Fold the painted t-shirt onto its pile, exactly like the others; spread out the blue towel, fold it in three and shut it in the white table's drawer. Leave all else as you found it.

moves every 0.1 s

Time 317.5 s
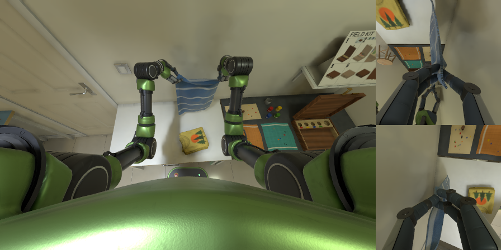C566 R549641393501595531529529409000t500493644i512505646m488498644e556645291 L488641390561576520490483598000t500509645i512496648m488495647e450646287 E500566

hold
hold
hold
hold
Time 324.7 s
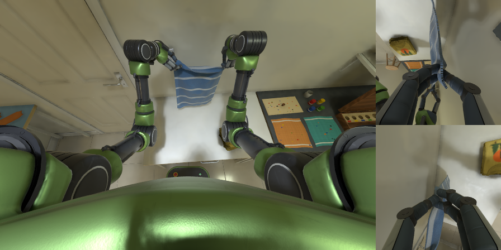C566 R550617393501595531529529409000t500493644i512505646m488498644e556636305 L488616390561576520489483598000t500509645i512496648m488495647e451638300 E500566

Re500513520 Le501515519
Re500512520 Le501514519
Re500512520 Le501514519
Re499511520 Le501514519
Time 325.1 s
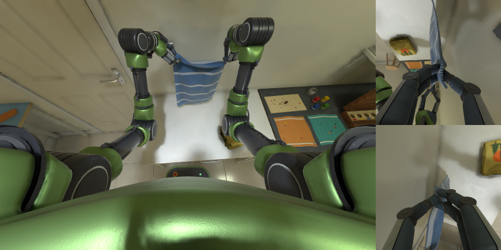C566 R550608393501595531529529409000t500493644i512505646m488498644e555631311 L488608390561576520489483598000t500509645i512496648m488495647e451634306 E500566

Re499511519 Le501513519
Re499510519 Le501512519
Re500510519 Le501512519
Re500510519 Le501512519
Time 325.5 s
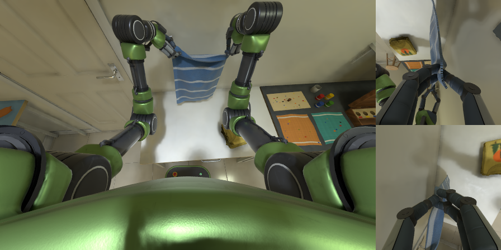C566 R550599393501595531529529409000t500493644i512505646m488498644e555626317 L488599390561576520489483598000t500509645i512496648m488495647e452630311 E500566

Re500509519 Le501511519
Re500508517 Le501510517
Re500507514 Le501508514
Re500505511 Le501507512
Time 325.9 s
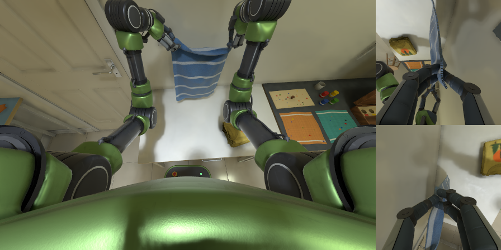C566 R550590393501595531529529409000t500493644i512505646m488498644e555620322 L488590389561576520489483598000t500509645i512496648m488495647e452625317 E500566

Re500504509 L500500498e500505509
R500500498e500504507 Le500505507
Re500503505
hold
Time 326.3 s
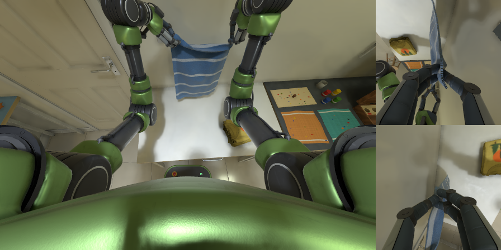C566 R550586393501595531529529409000t500493644i512505646m488498644e555617325 L488586389561576520490483598000t500509645i512496648m488495647e452622319 E500566

hold
hold
hold
hold
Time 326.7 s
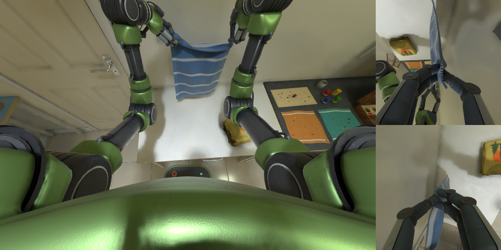C566 R550586393501595531529529409000t500493644i512505646m488498644e555617325 L488586389561576520490483598000t500509645i512496648m488495647e452622320 E500566

hold
hold
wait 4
R498500500 L497500500
R495500502 L495500501
